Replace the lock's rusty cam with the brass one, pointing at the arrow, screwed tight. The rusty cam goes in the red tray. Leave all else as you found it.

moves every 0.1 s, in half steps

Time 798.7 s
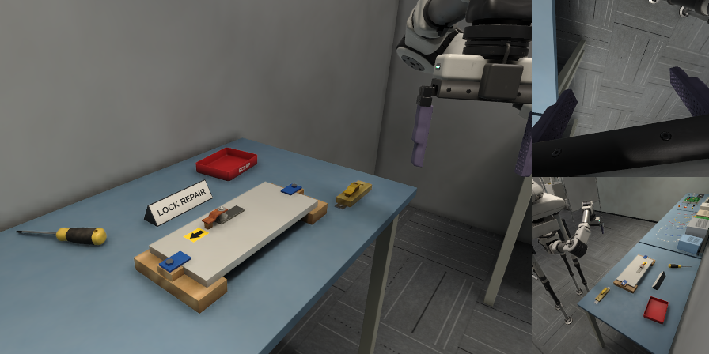C527 R563547353495599486598502480110e581521444

hold
B500501500
B501505500
B501511500
B502517500
B502523500
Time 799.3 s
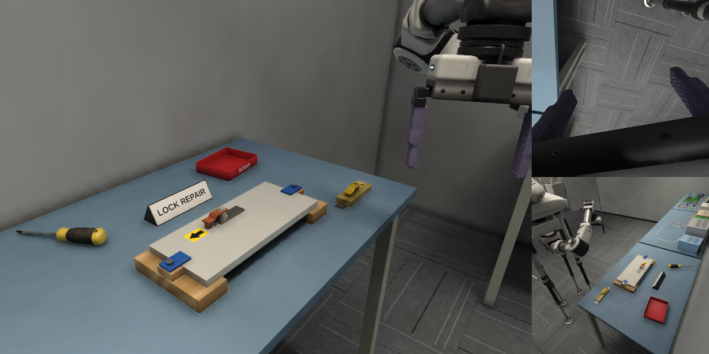C527 R559547350495599485598502480110e577521441

B502527500
B503531500
B504535500
B504539500
B504541500
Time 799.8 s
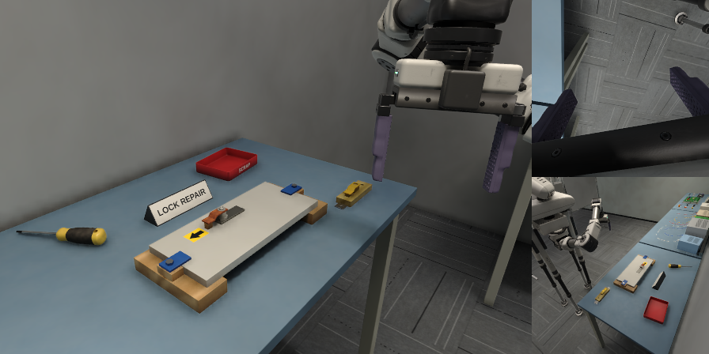C527 R547547342495599485598502480110e564521432

B504543500
B504544500
B504544500
B504544500
B504543500
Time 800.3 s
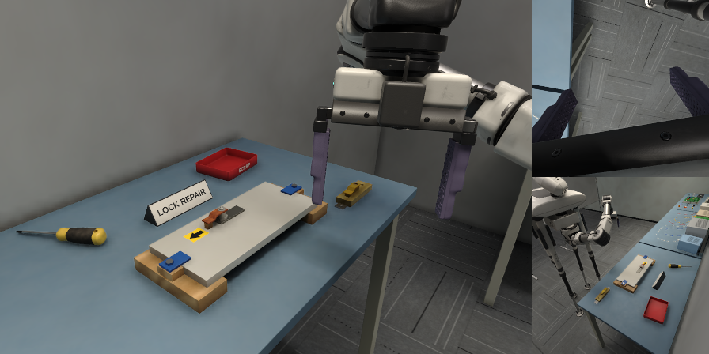C527 R527547327495599486598502480110e545521419

B504541500
B504538501
B503535500
B503531500
B503527500
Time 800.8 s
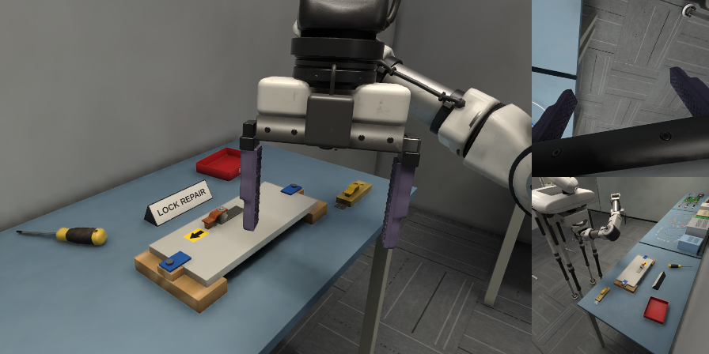C527 R511548316496599486598502480110e529521407

B502522500
B502517500
B501512500
B501506500
hold
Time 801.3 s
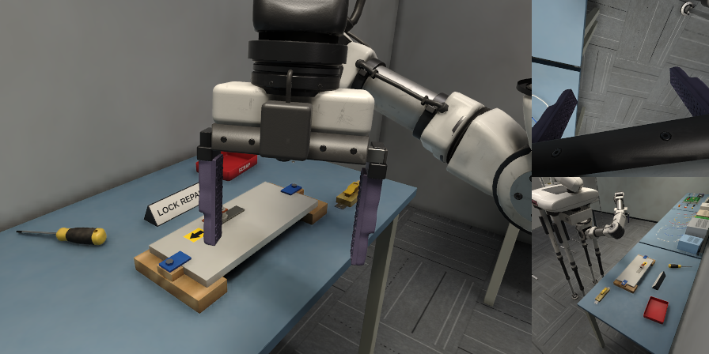C527 R504548311496599486598502480110e522521403

hold
hold
hold
hold
hold
R492500509502496501500
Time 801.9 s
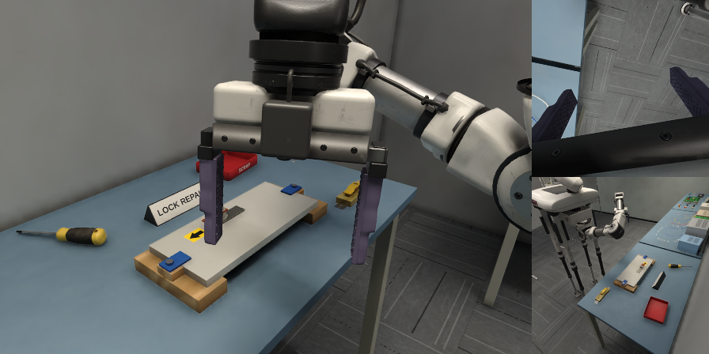C527 R504547312495599486598502480110e522521403

R480500520502490504500
R461500541503482507500e525498524
R445500557504474508500e535494530
R433498569508468510500e543486533
R427500574508464510500e535498528
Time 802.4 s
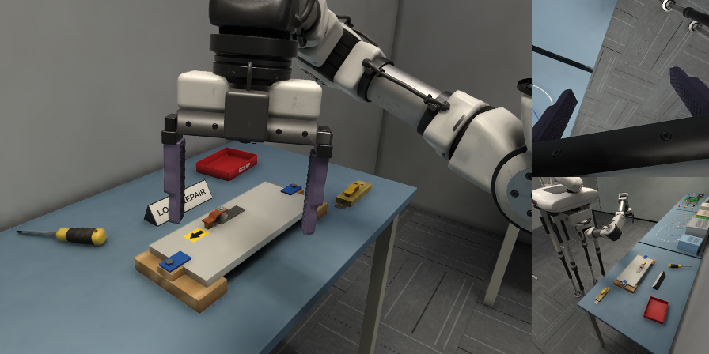C527 R493548323492599488600508499110e528520408

R426498576509462511500e532494524
R428500577509462511500e531496523
R428500577509464511500e521506519
R425504578509464511500e513516516
R425510578509464511500e517498511
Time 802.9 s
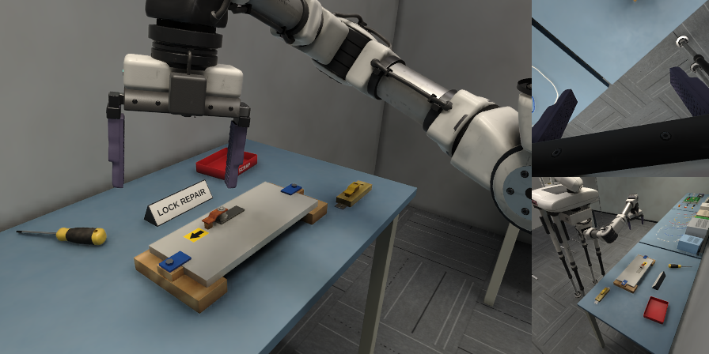C527 R476548341487599492595515529110e534522414

R426514576511464509460e516494508
R426518576512464510460
R425524578512464510460
R425530578512464510500
R426534576513464509500
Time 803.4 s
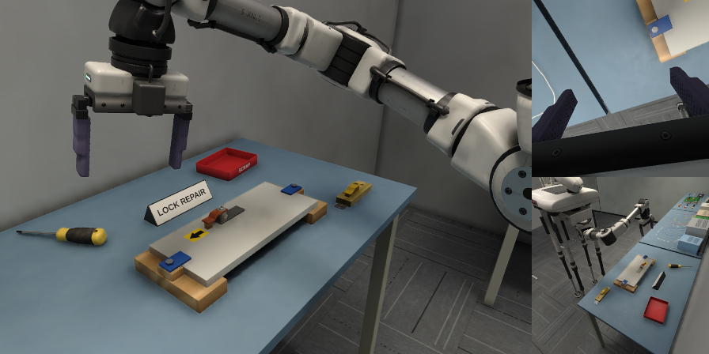C527 R455554364480598496577518562110e536525416

R427540574513464509500
R427544571513464509500
R428548573513466509500
R429552571514466507460
R430556569514466507467
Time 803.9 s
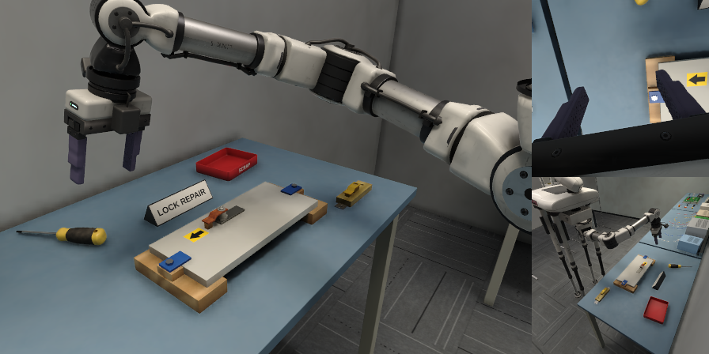C527 R437566383474597500552514584073e532532415

R432558567514468507500
R433560566514470507500
R435566562514470507500
R440574559513472506500
R445580550511476505500
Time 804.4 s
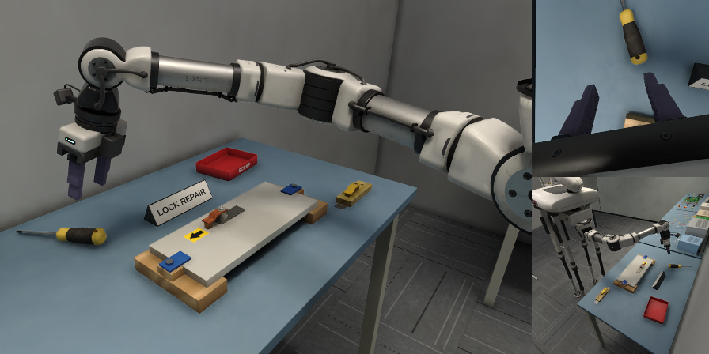C527 R420583401469595504527505596054e526540412

R459586537509482504500
R470584523507488504500
R485566512503494502500
R493542503
R498520499
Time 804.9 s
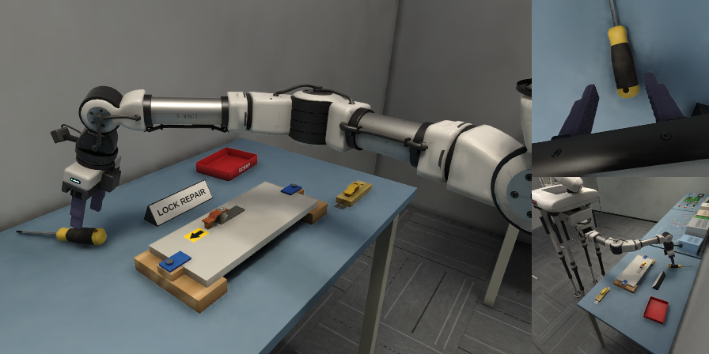C527 R414601407467594506517500598054e523549409

hold
hold
hold
R498510503500500500488
R494522508
R488536511500502500500
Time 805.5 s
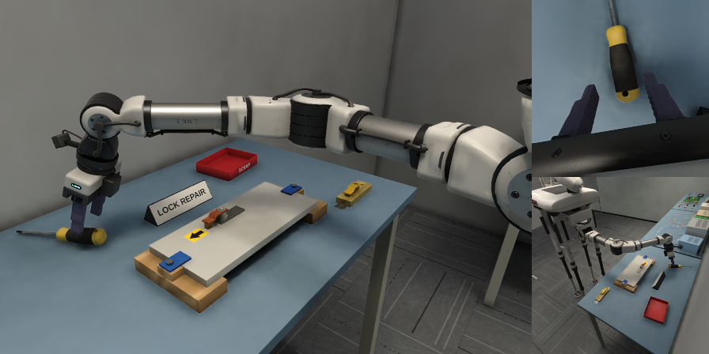C527 R414603407467594506517500598054e523550409

R485544509
R485544505
R486536503
R491524503
R494514501
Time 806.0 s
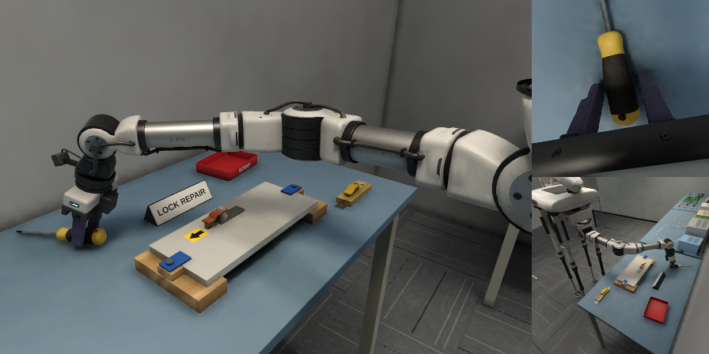C527 R410613409467594506518500598042e519555405

R497508501
hold
R500500500
R500498500500500500460
R500498500500500500460
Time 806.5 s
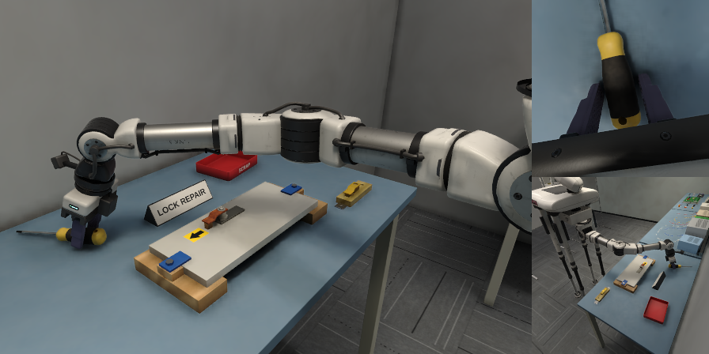C527 R410614409467594506518500598042e519555405

R500500500500500500460
R500500500500500500462
hold
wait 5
R500486500
R500468500
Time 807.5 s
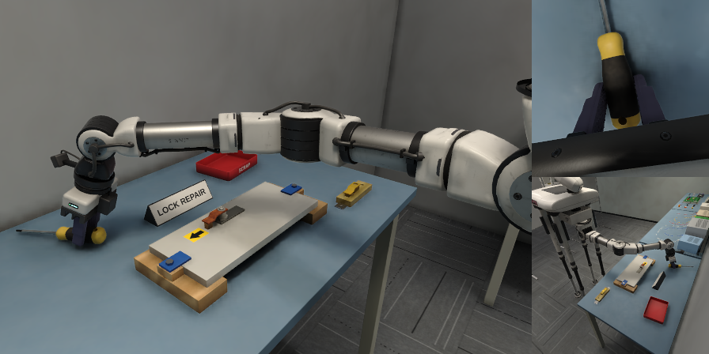C527 R410613409467594506518500598032e519555405

R501438498
R503414499502502501500e506462506
R504394501503506502500e506454506
R509388501505512503500
R513384502508518506500
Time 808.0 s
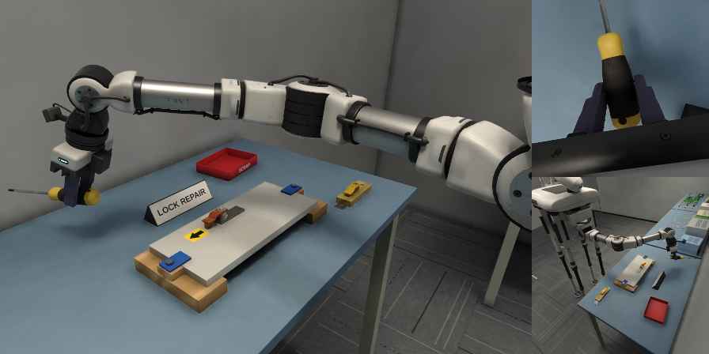C527 R411588410466593511524498597032e520544406

R517388504510522507500
R520392506513528509500
R524398507515532510500
R527412506516534513500
R527426506516534515500
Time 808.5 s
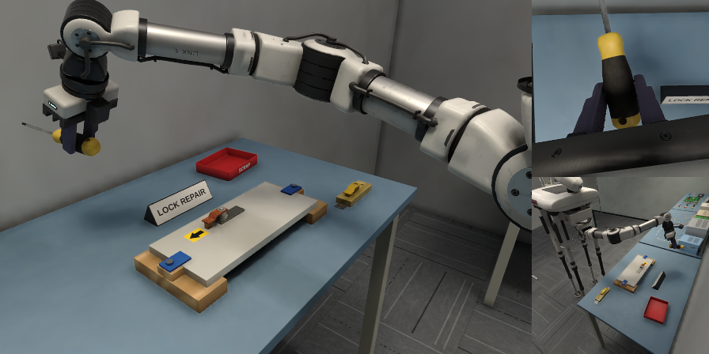C527 R417562411463587532550489586032e525528408

R526444505515532517500
R524456507514532519500
R524472507515532522500
R524484507515530522500e516490508
R521494504512522518500e513498509
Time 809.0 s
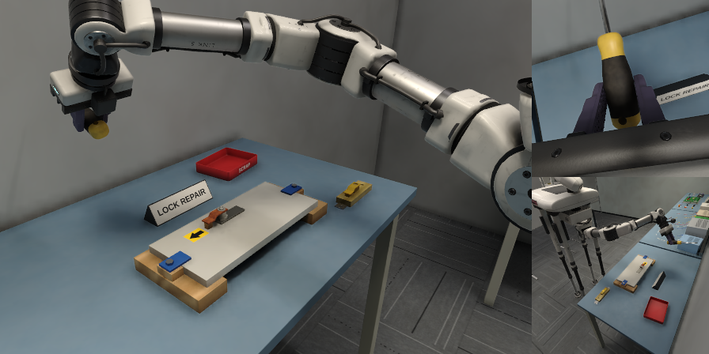C527 R423553413461575554574490567032e530521410

R515498503507518514500e508500506
R506498502494528520500e501506503
R502500501481542533500
R500500500467560550500
R501500498458572561500
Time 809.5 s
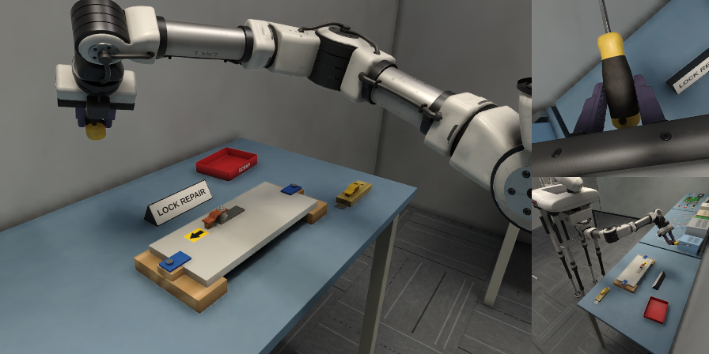C527 R425553413461571558591523534032e530524411

R500498500454580566500
R500500500455582568500e491540503
R498500499455582568500
R498500499455580568500
R500498500453580567500e487544498
